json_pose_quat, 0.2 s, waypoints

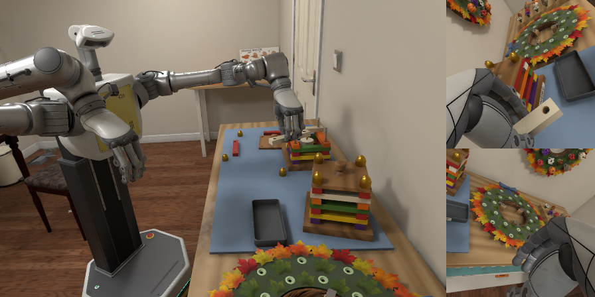R 544 -342 260, 0 0 -100, 98 -17 0, 30, tips 15 28 134, 25 73 135, 7 74 135, -11 74 132. L 769 107 195, 0 0 -100, -71 70 0, 19, tips 16 -33 134, 25 -69 135, 7 -68 135, -11 -67 132. Base. Camera 1020 -729 558, -46 78 -42, 88 47 -8
{"right": {"position": [0.544, -0.342, 0.260], "rotation": [0.001, 0.766, 0.642, 0.000], "gripper": 0.030, "thumb": [0.015, 0.028, 0.134], "index": [0.025, 0.073, 0.135], "middle": [0.007, 0.074, 0.135], "ring": [-0.011, 0.074, 0.132]}, "left": {"position": [0.769, 0.107, 0.195], "rotation": [0.001, -0.386, 0.922, -0.002], "gripper": 0.019, "thumb": [0.016, -0.033, 0.134], "index": [0.025, -0.069, 0.135], "middle": [0.007, -0.068, 0.135], "ring": [-0.011, -0.067, 0.132]}, "base": [0.000, 0.000, 0.000]}

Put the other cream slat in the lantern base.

{"right": {"gripper": 0.031}, "left": {"position": [0.792, 0.203, 0.208], "rotation": [0.001, -0.257, 0.966, 0.001], "gripper": 0.005, "thumb": [0.018, -0.053, 0.128], "index": [0.024, -0.058, 0.132], "middle": [0.006, -0.063, 0.133], "ring": [-0.011, -0.063, 0.130]}, "base": [0.000, -0.001, 0.000]}
